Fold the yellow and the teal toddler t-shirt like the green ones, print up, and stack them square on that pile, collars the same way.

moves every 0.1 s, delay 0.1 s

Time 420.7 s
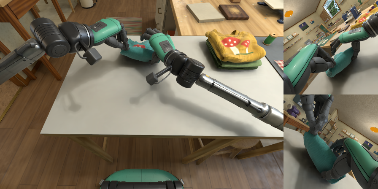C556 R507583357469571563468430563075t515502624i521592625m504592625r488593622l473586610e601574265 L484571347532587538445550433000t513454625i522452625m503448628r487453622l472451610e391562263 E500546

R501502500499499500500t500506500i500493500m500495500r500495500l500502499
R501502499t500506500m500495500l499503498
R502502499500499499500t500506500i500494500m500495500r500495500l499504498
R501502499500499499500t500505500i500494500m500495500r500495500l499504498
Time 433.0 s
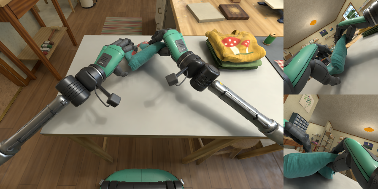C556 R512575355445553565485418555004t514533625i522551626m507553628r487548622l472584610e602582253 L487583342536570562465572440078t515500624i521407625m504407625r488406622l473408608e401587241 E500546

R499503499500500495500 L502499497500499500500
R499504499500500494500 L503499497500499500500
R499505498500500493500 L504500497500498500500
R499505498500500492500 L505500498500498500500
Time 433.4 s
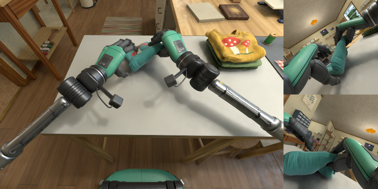C556 R512577355449557565479419555004t514533625i522551626m507553628r487548622l472584610e603580254 L488583341535570563467572439078t515500624i521407625m504407625r488406622l473408608e402588241 E500546

R499504498500500492500 L506499499500498500500
R499503498500500492500 L506499500
R499502499500500492500 L506499501500498500500
R499501500500499492500 L507499502
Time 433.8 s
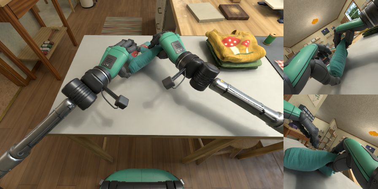C556 R512579354456562565470422555004t514533625i522551626m507553627r487548622l472584610e606575257 L490583340533570563468572438078t515500624i521407625m504407625r488406622l473408608e406591240 E500546

L508499504500498500500
L510500506
L509500508500499500500
L507500508
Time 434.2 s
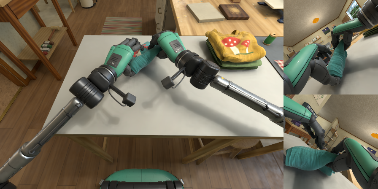C556 R512579354459565564465424554004t514533625i522551626m507553627r487548622l472584610e607572259 L494583342532570564469572437078t515500624i521407625m504407625r488406622l473408608e410593242 E500546

L503500510
L501500511
L500499513
L499499513
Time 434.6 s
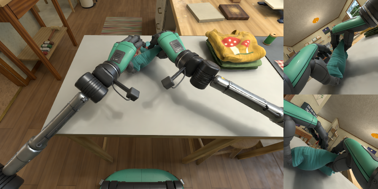C556 R512579354459565564465424554004t514533625i522551626m507553627r487548622l472584610e607572259 L495583347532570564470572437078t515500624i521407625m504407625r488406622l473408608e413594246 E500546

L498499513
L498499512
L498498512
L498498511
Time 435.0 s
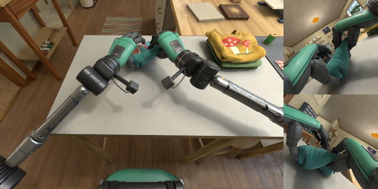C556 R512579354459565564465424555004t514533625i522551626m507553627r487548622l472584610e607572259 L494583352532570564470572437078t515500624i521407625m504407625r488406622l473408608e414592249 E500546

L498497511
L498497509t500499501
L499497507
L499499505
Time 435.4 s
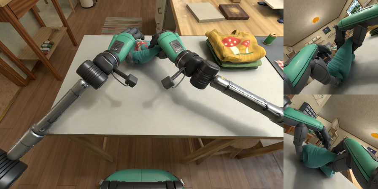C556 R512579354459565564465424555004t514533625i522551626m507553627r487548622l472584610e607572259 L494582356532570564470572437078t515500624i521407625m504407625r488406622l473408608e414591253 E500546

L499499503
hold
L500499500
hold
Lt499500499
hold
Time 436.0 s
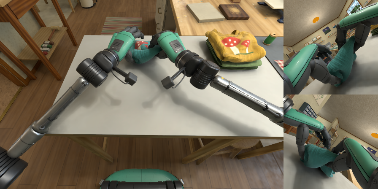C556 R512579354459565564465424555004t514533625i522551626m507553627r487548622l472584610e607572259 L493581357532570564470572437078t515500625i521407625m504407625r488406622l473408608e414591254 E500546

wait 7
Lt501499501
hold
hold
hold
hold
hold
Lt500500499
hold
hold
hold
Le497497502
Le488488508
L500501500e479480514
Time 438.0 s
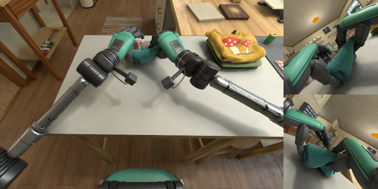C556 R512579354459565564465424555004t514533625i522551626m507553627r487548622l472584610e607572259 L493581357532570564470572437078t515500624i521407625m504407625r488406622l473408608e413590254 E500546

L500502499500500501500e476474517
Le478472517
L500500499t500500501e480471517
L500501499499500500500e482470517
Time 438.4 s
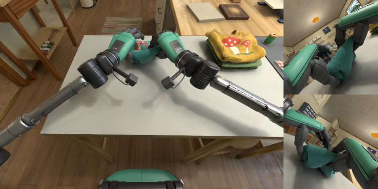C556 R512579354459565564465424555004t514533625i522551626m507553627r487548622l472584610e607572259 L493581357531569565470572438078t515500624i521407625m504407625r488406622l473408608e405581260 E500546

L500502499e484470516
L499500500e489475512
Le494487506
hold
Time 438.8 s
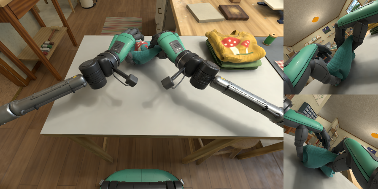C556 R512579354459565564465424555004t514533625i522551626m507553627r487548622l472584610e607572259 L493582357531569565470572437078t515500625i521407625m504407625r488406622l473408608e399570266 E500546

hold
hold
hold
R500501499 L499500497
R500502499 L498500495500501500500
